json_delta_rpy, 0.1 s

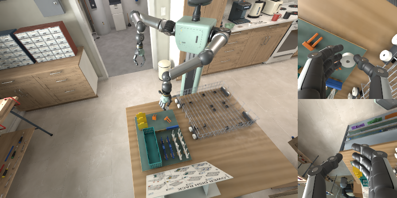R 471 -340 302, 28 1 -96, -49 86 -13, 21, tips 0 -20 145, 23 19 147, 0 19 147, -23 18 146. L 649 41 91, 5 -1 -100, -91 42 -5, 26, tips 0 24 145, 23 -18 146, 0 -20 146, -23 -20 147. Base. Camera 1277 391 1014, -51 -43 -75, -55 83 -10

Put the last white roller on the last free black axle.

{"left": {"position": {"x": -0.2, "y": 0.2, "z": 19.3}, "grip": 0.06, "ring": {"ring_x": 0.0, "ring_y": 1.3, "ring_z": -0.2}}}
